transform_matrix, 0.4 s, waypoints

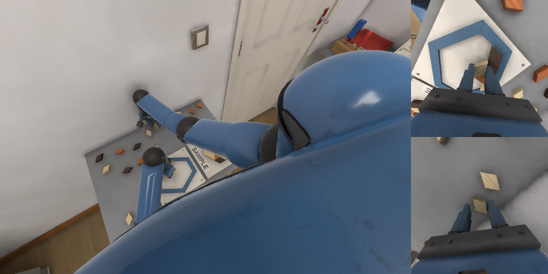R 649 -76 33, 0 0 -100, 65 76 0, 40. L 352 1 46, 0 0 -100, 89 46 0, 26. Base. Camera 83 -36 809, 38 -26 -89, -57 -82 0
right matrix: -0.764 0.646 0.001 0.649 0.646 0.764 0.004 -0.076 0.002 0.003 -1.000 0.033; gripper: 0.040
left matrix: -0.464 0.886 -0.001 0.352 0.886 0.464 -0.002 0.001 -0.002 -0.002 -1.000 0.046; gripper: 0.026
base: 0.000 0.000 0.000

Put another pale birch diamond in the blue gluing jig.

right matrix: -0.764 0.645 0.002 0.649 0.645 0.764 0.004 -0.076 0.001 0.005 -1.000 0.023
left matrix: -0.465 0.885 0.000 0.355 0.885 0.465 -0.002 0.002 -0.002 -0.001 -1.000 0.039; gripper: 0.022
